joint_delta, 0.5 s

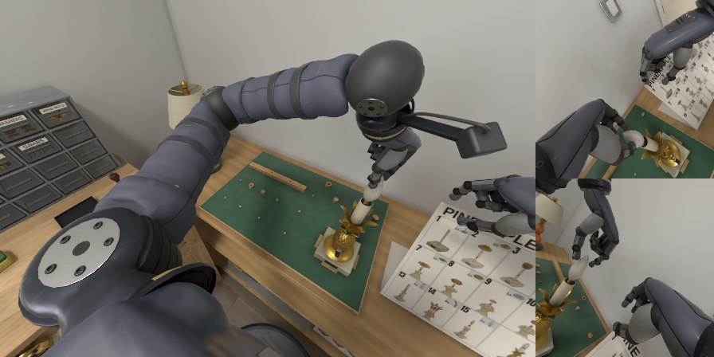R joints 91 64 -81 130 60 -38 40, 498 -97 329, 36 34 -87, 63 60 49, 17, tips 15 25 125, 15 69 125, 6 43 74, -10 40 66, -21 39 59. L joints 93 31 -65 121 71 -97 64, 458 44 347, 1 0 -100, -94 34 -1, 12, tips 16 -28 124, 15 -66 126, 7 -44 69, -10 -40 62, -21 -40 56. Torso joints 659. Base. Camera 113 51 613, 55 44 -71, 63 -78 0

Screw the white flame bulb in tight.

R500499500500500500500500t500500500i500500500m500500499r500500500l500500500 L500500500500500500500488t497487498i502514498m500500501r500500502l500500500 B500500500
